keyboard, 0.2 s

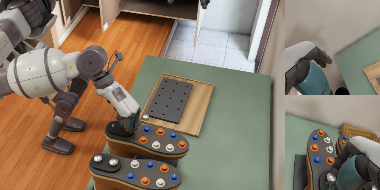R -51 857 756, 2 100 1, 68 0 -74, 8, tips 22 37 153, 24 76 154, 9 55 79. L 187 706 1304, 0 100 0, -97 0 26, 119, tips 22 14 152, 30 -130 154, 6 -130 154. Base. Camera 1052, 0 69 73, 100 0 0

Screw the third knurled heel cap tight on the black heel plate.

R> a1 e21 x8
